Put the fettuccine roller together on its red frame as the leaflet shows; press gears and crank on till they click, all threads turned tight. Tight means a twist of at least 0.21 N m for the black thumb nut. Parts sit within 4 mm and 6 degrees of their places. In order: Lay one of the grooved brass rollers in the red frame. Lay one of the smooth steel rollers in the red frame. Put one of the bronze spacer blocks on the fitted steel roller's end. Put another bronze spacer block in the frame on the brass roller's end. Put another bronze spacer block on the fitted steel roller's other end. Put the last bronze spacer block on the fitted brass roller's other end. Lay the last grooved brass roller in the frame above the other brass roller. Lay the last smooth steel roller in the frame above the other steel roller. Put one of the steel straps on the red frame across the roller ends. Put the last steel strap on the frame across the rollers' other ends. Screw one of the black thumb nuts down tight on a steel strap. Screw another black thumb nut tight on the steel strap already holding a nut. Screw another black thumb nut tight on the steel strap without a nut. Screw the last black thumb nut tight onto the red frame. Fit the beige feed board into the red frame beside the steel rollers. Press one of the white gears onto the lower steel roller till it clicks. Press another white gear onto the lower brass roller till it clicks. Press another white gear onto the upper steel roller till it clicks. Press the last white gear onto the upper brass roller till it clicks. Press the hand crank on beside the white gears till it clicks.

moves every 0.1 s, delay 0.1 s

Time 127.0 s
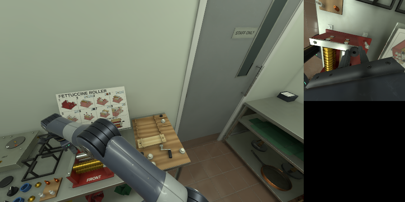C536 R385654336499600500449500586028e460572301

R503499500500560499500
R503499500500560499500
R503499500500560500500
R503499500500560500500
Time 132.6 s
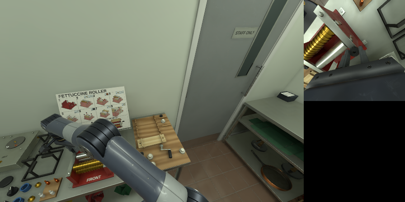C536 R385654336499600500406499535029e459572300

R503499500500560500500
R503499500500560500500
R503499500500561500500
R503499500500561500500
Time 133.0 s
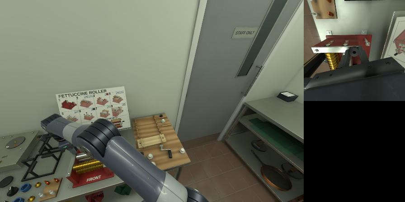C536 R385654336499600500469500595029e460572300

R503499500500560500500
R503499500500559500500
R503499500500560500500
R503499500500561500500
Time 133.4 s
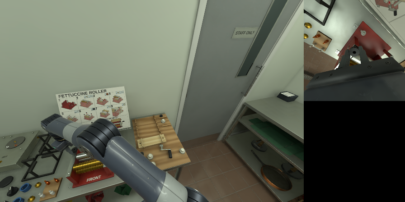C536 R385654336499600500555501584029e460572300

R503499500500561500500
R503499500500560500500
R503499500500560500500
R503499500500560500500
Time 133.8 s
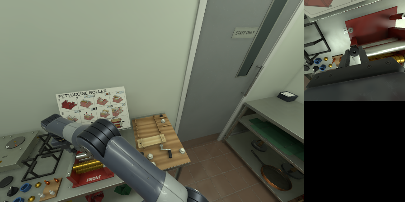C536 R385654336499600500600501508029e459572300

R503499500500560500500
R503499500500561500500
R502499500500560500500
R502499500500560500500
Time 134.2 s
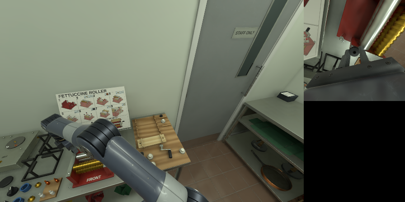C536 R385654336499600500569501427029e459572301

R502499500500560500500
R502499500500559500500
R502499500500548500500
R502499500500535500500
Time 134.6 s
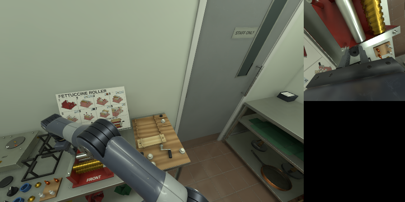C536 R385654336499600500494500400029e459573301

R502499500500519500500
R502499500500507500500
hold
hold
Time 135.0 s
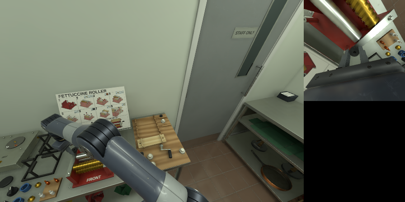C536 R385654336499600500477500403029e459573301

R502499500500487500510
R502499500500473500506
R502499500500458500500
R501499500500446500500
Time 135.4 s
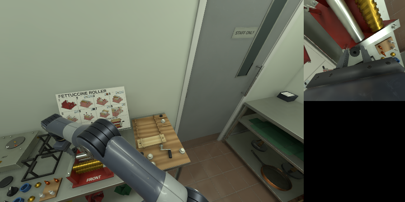C536 R385654336499600500514500401035e459572301

R501499500500441500500
R501499499500441500500
R501499499500441500500
R501499499500441500500
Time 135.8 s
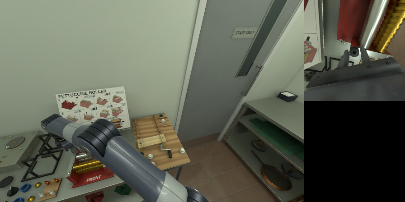C536 R385654336499600500586501448035e459573301

R502499500500440500500
R502499500500440500500
R501499500500440500500
R501499499500440500500
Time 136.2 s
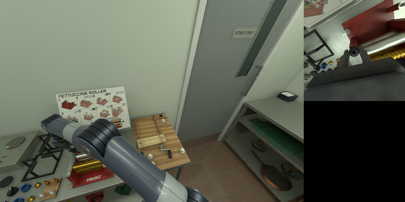C536 R385654336499600501594501535035e459572300

R501499499500441500500
R501499499500440500500
R501499500500440500500
R502499500500440499500
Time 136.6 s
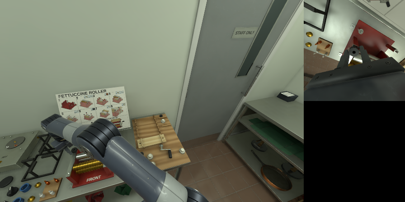C536 R385654336499600500531500595035e459572300

R502499499500440499500
R501499499500440500500
R501499499500441500500
R501499500500440500500
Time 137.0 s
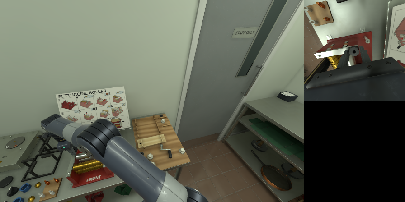C536 R385654336499600500445499584035e459572300

R501499500500440500500
R501499500500440500500
R501499499500441500500
R501499499500441500500
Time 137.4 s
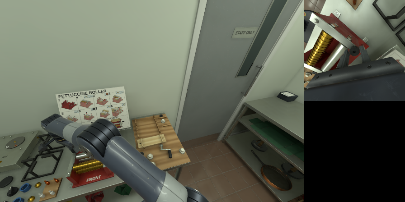C536 R385654336499600500400499509035e459572301

R502499499500440500500
R502499500500442500500
R501499500500452500500
R501499500500468500481
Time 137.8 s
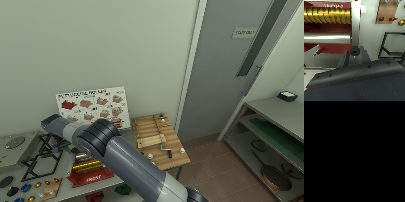C536 R385654336499600500426500433035e459572301

R501499499500494500500
R502499499500519500500
R502499500500540500500
R502499500500553500500
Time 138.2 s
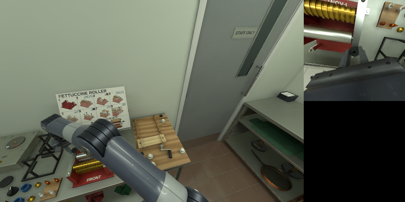C536 R385654336499600500414499449027e459573301

R502499500500559500500
R502499500500560500500
R502499500500560500500
R502499500501560500500
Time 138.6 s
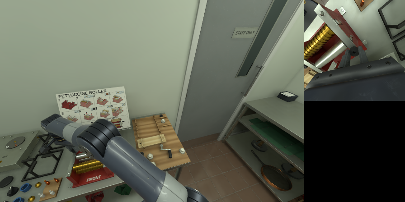C536 R385654336499600500406499533027e459573301

R503499500501560500500
R503499500501559500500
R503499500501559500500
R503499500501560500500
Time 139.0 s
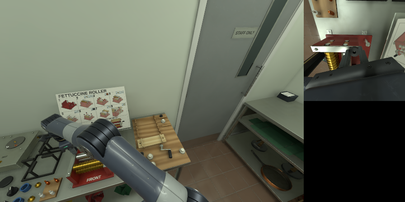C536 R385654335499600500465500594027e459572301

R503499500501560500500
R503499500501559500500
R503499500500560500500
R503499500500560500500
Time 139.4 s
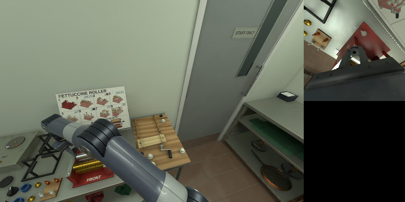C536 R385654336499600500550501587027e459572301

R503499500500560500500
R503499500500560500500
R503499500500560500500
R503499500500560500500
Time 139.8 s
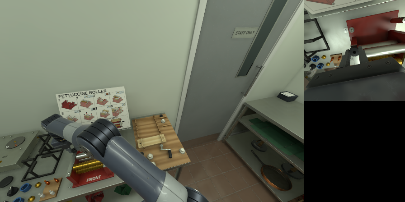C536 R385654336499600500599501515027e459572301

R503499500500559500500
R503499500500557500500
R503499500500547500500
R502499500500534500500
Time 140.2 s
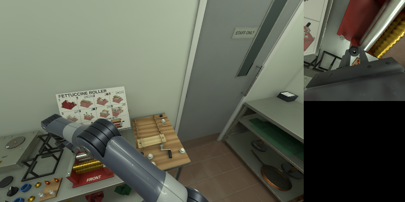C536 R385654336499600500580501440027e459572300

R502499500500529500500
R502499500500527500500
R503499500500521500500
R501499500500491500500
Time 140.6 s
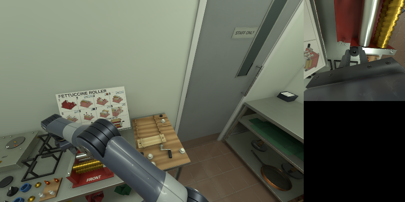C536 R385654336499600500555501416027e459572300

hold
hold
hold
hold
R501499499500505500500
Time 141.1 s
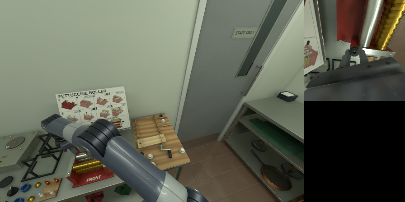C536 R384654336499600500565501424027e459573301

R501499499500512500500
R501499499500517500500
R501499500500517500500
R501499500500511500500
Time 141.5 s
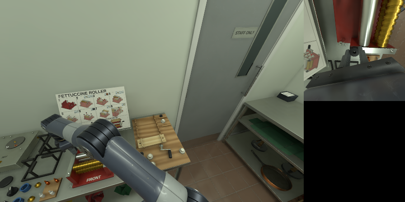C536 R384654335499600500552500415027e459573300

hold
hold
R501499499500501500511
R501499499500500500500
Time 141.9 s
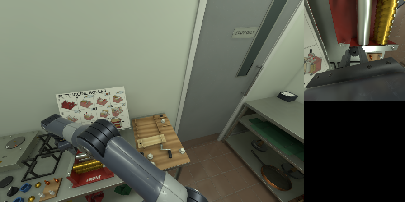C536 R384654336499600500548500412027e459573301

hold
R502497500500500500500
R502491500
R503485500500499500500
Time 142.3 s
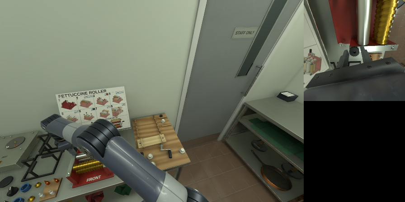C536 R385654336499600500549500413038e459572300

R510484500500495500500
R519486501500490500500
R532489503500485501500
R543493504500481500500
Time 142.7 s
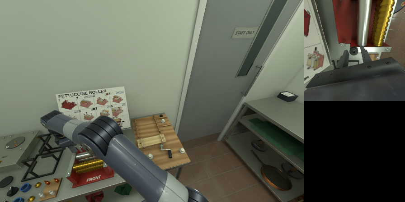C536 R390648336499600500558500418038e466564300

R553497504500478500500
R560501505500475500500
R563504506500474500500
R562506505500473500500
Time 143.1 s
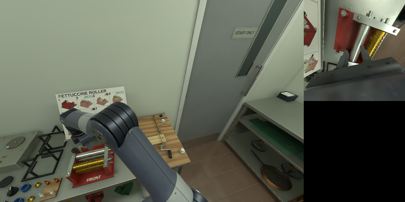C536 R413647339498600500582501443038e481550298

R561509505500473499500
R561511505500474499500
R562513506500473499500
R561515506500473500500
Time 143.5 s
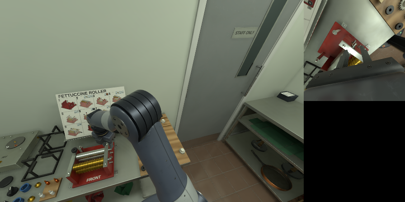C536 R440652342499600500598501479038e494542297

R558519505500473500500
R557522505501474500500
R554526505501474499500
R549529505500475499500
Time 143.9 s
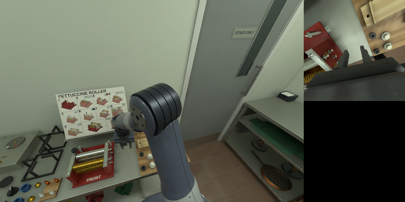C536 R465661344498600501598502519038e503540300

R537532503500478499500
R525531502500482500500
R514526501500487500500
R506518500500493500500
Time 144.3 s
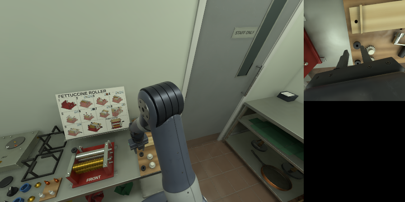C536 R479675346499600500588501548038e503544309

R502509500
hold
hold
hold
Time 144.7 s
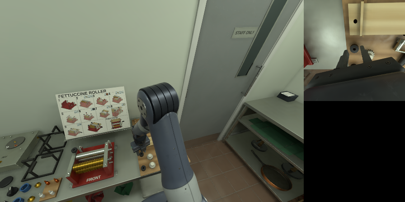C536 R480678346499600500586501551038e502546311

hold
hold
R500500499
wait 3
R501506499
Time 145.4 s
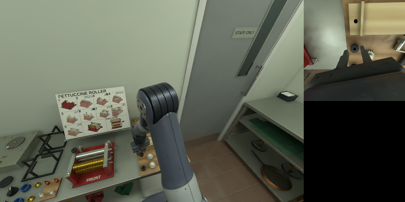C536 R480678346499600500586501551038e502546311

R501511499501500499500
R501513499
R500511499500500500481
R501507500
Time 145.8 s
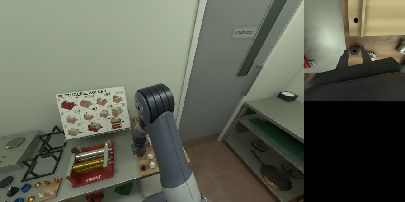C536 R480684346500600501586500551033e500549314

hold
hold
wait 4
R501499500500499500500
R501492500
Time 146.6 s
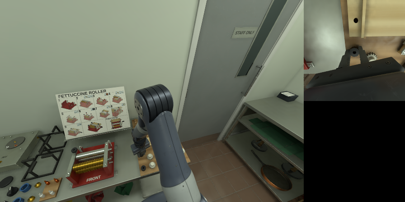C536 R480684346499600501586500551028e500549314

R500484499500497500500
R496477497500487500500
R492474496500476500500
R485472493500469500500
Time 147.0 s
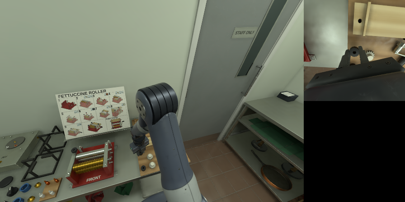C536 R478675345499600501574500567028e502544308

R479472490500464500500
R474474488500462500500
R472477487500462500500
R470480486499462500500
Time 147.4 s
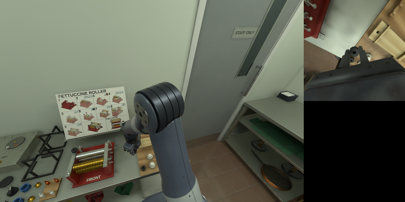C536 R467664340500600501527499596028e502540298

R469482485499462500500
R468483485500462500500
R468484486500462501500
R467486486500462501500
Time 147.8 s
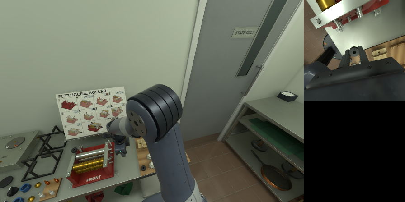C536 R453656334500600501470499595028e499539293

R467487485500462500500
R467488484499462500500
R466489485499462500500
R466490485500462500500
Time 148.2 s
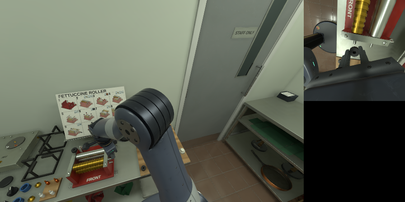C536 R438651327500600500423500564028e493540290

R466490484500462501500
R466490485500462501500
R466492485500462500500
R465493484500462500500
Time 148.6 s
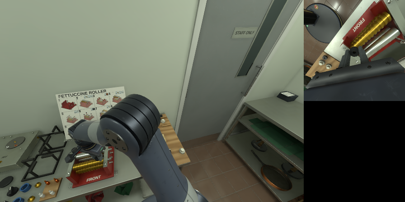C536 R422648320500600501401500511028e486543288

R465494484499462500500
R466494485499462501500
R466496485500462501500
R466498484500462500500
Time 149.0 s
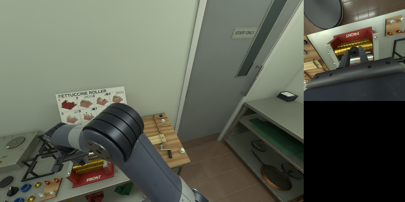C536 R407645313499600500411500455028e478548286

R466500484500463500500
R471504487500467501500
R478508490500473501500
R487510494500483500500
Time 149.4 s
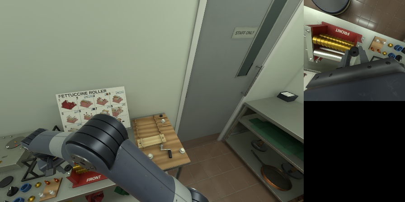C536 R394647307499600500443500418028e469554285

R495511497500491500500
R500507499
R501502500500499501500
hold
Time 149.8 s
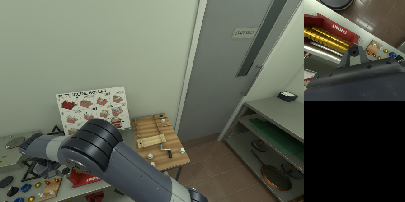C536 R392651306499600500450500413028e467556285

hold
hold
hold
R502499500
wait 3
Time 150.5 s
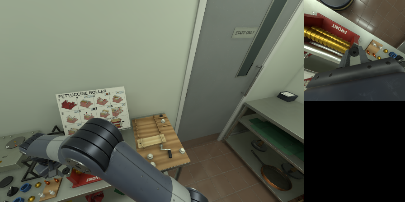C536 R392651307499600500450500413028e467556285

R501502500
R502505500499500500500
R502506500
R501505500500502500500
R501503500500512500500
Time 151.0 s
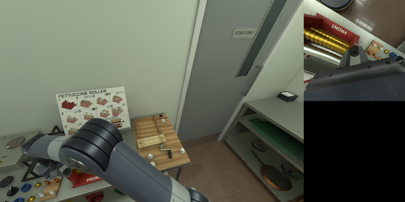C536 R392653307499600500450499414028e466557285

R501500501500525500500
R501500501500541500500
R501500501500554500500
R501500501500560500500
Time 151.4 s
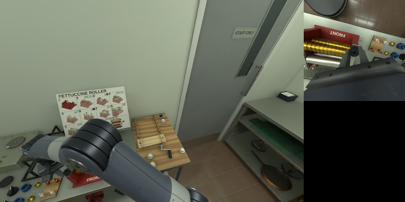C536 R392653307499600500417499445027e466557286

R501500501500561500500
R502500501500559500500
R502500501500560500500
R502500501500561500500
